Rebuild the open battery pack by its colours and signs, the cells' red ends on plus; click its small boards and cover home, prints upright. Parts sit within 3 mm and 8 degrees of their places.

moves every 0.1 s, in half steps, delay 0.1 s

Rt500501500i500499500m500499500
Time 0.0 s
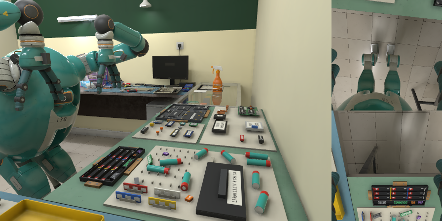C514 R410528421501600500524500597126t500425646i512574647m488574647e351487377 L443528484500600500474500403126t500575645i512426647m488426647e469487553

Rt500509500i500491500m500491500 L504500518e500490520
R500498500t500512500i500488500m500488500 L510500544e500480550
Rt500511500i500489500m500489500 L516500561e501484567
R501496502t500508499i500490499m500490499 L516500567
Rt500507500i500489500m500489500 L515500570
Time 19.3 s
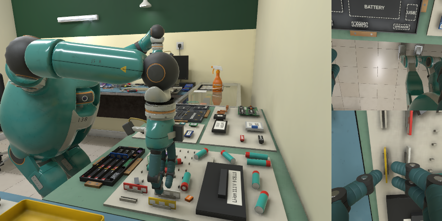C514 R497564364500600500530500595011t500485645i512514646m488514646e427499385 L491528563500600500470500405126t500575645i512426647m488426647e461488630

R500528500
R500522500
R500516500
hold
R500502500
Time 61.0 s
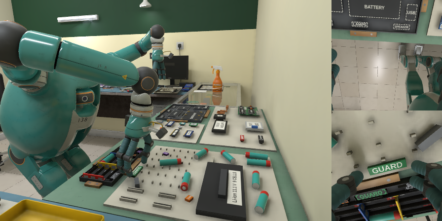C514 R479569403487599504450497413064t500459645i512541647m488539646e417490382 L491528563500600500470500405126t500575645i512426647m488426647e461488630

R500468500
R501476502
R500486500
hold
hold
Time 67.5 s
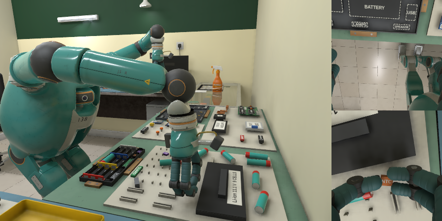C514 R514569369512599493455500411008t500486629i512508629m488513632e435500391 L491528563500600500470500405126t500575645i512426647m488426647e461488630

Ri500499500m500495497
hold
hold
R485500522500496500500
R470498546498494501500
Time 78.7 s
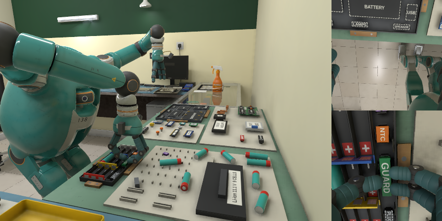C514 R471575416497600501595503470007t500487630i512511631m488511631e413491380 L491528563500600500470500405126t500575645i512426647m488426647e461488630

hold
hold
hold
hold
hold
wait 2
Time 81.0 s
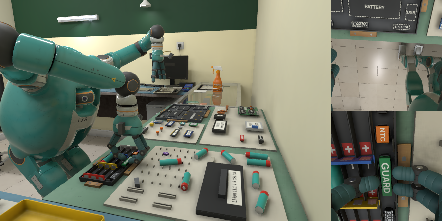C514 R471575416497600501595503470019t500481630i512517630m488517631e413491380 L491528563500600500470500405126t500575645i512426647m488426647e461488630

hold
hold
R500490500
R500478500500498500500
R501472493500476500500
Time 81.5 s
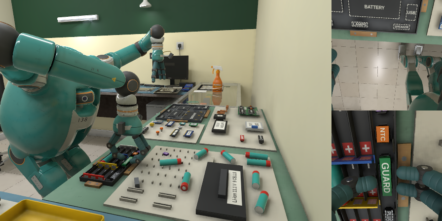C514 R471574416497600501595503470023t500479630i512520630m488519631e412490380 L491528563500600500470500405126t500575645i512426647m488426647e461488630

R504470483500448500500
R509470472502426499500
R512472462502414499500e482494495
R513478455502408499500e488496497
R514484452500406500500e488496497
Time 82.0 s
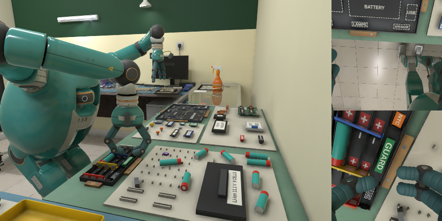C514 R473566409498600500596502529023t500479630i512520630m488519631e408489379 L491528563500600500470500405126t500575645i512426647m488426647e461488630

R513490451500406500500
R515494450502404499500
R515500450502404499500
R515504450502406499500
R516508452502408499500e499506498
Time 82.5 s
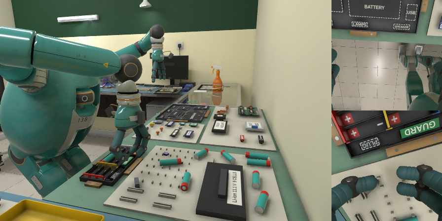C514 R477564395500600499537501593023t500479630i512520630m488519631e406491378 L491528563500600500470500405126t500575645i512426647m488426647e461488630

R515512454502410499500e504504500
R511512465502428499500
R505512476500450500500
R503508488500472500500
hold
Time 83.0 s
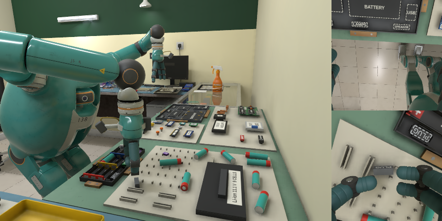C514 R480567386500600500473500596023t500479630i512520630m488519631e407493378 L491528563500600500470500405126t500575645i512426647m488426647e461488630

hold
Rt500498500i500502500m500502500
Rt500492500i500508500m500508500
Rm500508500
hold
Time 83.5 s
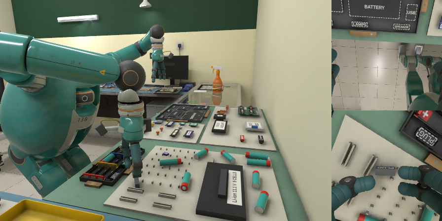C514 R480567385500600500472500596034t500474630i512525630m488525631e407493378 L491528563500600500470500405126t500575645i512426647m488426647e461488630

hold
hold
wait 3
R501508497500498500500
R500518496
R501526497
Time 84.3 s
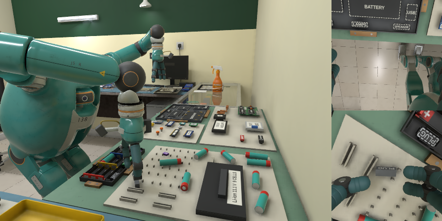C514 R480569385500600500471500596039t500471630i512527630m488527631e408493378 L491528563500600500470500405126t500575645i512426647m488426647e461488630

R502530499
R500526500
R500516500
R498508501
R498504501
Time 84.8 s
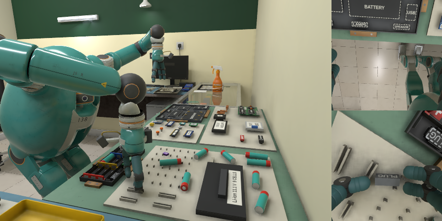C514 R480574385500600500471500596039t500471630i512527630m488527631e409495378 L491528563500600500470500405126t500575645i512426647m488426647e461488630

hold
hold
Rt500505500i500498500m500497500
Rt500507500i500495500m500495500
Rm500495500
Ri500495500m500495500
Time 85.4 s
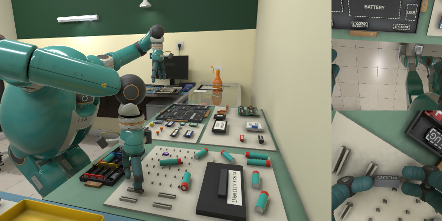C514 R480575385500600500471500596030t500477630i512524630m488524631e409495378 L491528563500600500470500405126t500575645i512426647m488426647e461488630

Ri500495500m500495500
Ri500495500m500495500
Rt500497499i500500499m500499499
Rt500500498i500500499m500499498
Rt500501498i500500499
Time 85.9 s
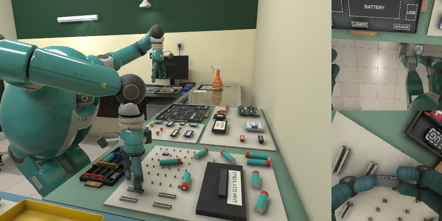C514 R480574385500600500471500596027t500476629i512520630m488520630e409495378 L491528563500600500470500405126t500575645i512426647m488426647e461488630

R502496499t500504499i500497500m500496499
R500492500
R500482500
R500474500498498501500t500503499i500498500m500495499
R503478501494482520500t500504499
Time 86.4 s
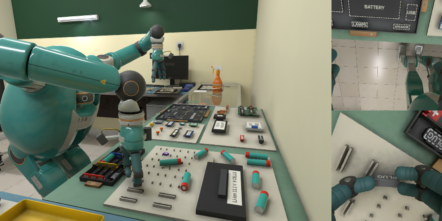C514 R480571385500600500470500595024t500478629i512517630m488520631e408494378 L491528563500600500470500405126t500575645i512426647m488426647e461488630

R502488504486464543500m500494498e585500535
R502494505478448554500i500499500e597500547
R498494505471438554500
R493496505463434551500
R490500507457434547500
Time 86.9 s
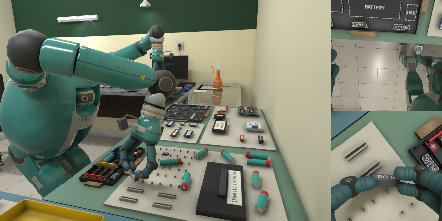C514 R478569385463587468429496570023t500478630i512516630m488520631e431495389 L491528563500600500470500405126t500575645i512426647m488426647e461488630

R491502508452436541500e554502544
R491504508452438534500e548492544
R492504506466450522500e529482531
R492504501485466506500e504482509
R496502500498482501500e493488499
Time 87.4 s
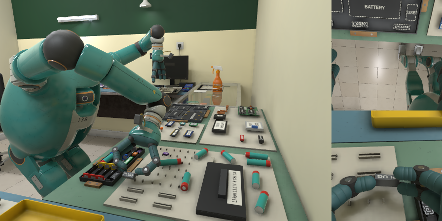C514 R476569386472559425405492529023t500478630i512516630m488520631e440493397 L491528563500600500470500405126t500575645i512426647m488426647e461487630

hold
hold
hold
R500508500
R501518497
